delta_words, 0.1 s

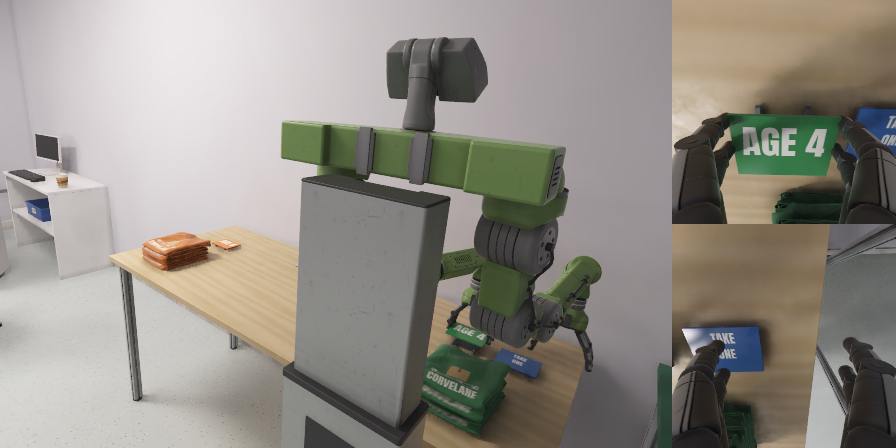R 691 653 1005, -6 99 -9, 79 0 -61, 126, tips 19 -74 147, 18 74 146, -18 74 147, -18 -74 147. L 485 685 1159, -6 99 -8, 79 0 -61, 113, tips 19 65 148, 18 -65 148, -18 -65 148, -18 64 148. Base. Camera 733, 2 29 96, 100 -6 0

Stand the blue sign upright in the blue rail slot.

R right 0t500499499m500500499r500500499 L up 2 away 1 tipaway 0 close 15t500473502i500543501m500544501r500457501 B500500500
